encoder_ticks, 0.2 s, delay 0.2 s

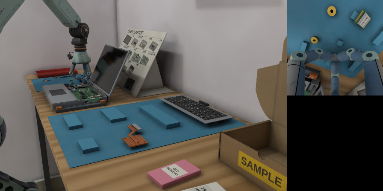R joints -28 28 99 -7 45 35, 428 240 16, 0 -1 -100, 100 -4 0, 14, tips 0 -16 132, 13 7 132, -13 7 133. Torso joints 210. Base. Camera 99 -1183 345, 41 87 -28, 90 -43 -2
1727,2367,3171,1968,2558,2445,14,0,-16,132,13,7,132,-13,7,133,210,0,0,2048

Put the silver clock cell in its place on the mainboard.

1799,2262,3291,1983,2535,2499,0,0,-6,125,-1,0,122,1,-1,122,210,0,0,2048
